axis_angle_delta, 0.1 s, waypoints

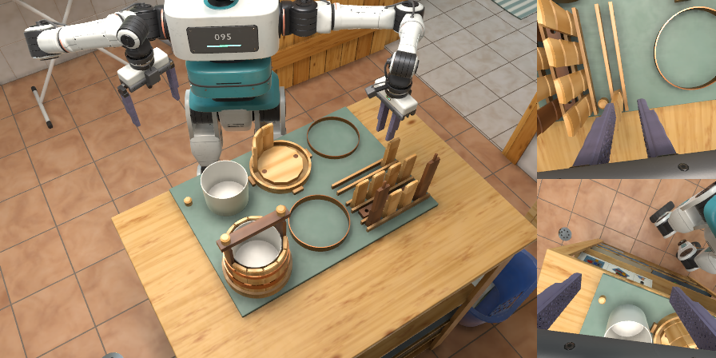R 340 -190 279, 0 0 -100, -69 73 0, 128. L 357 470 167, 0 -1 -100, -87 -49 1, 33. Base. Camera 1320 127 1282, -58 -1 -81, 2 100 -2

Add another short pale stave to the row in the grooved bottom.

right position: 0.0 0.0 0.0
left position: 0.6 2.7 -0.3; rotation: 0.80 0.28 -0.53 0.8
base: 0.0 0.0 0.0
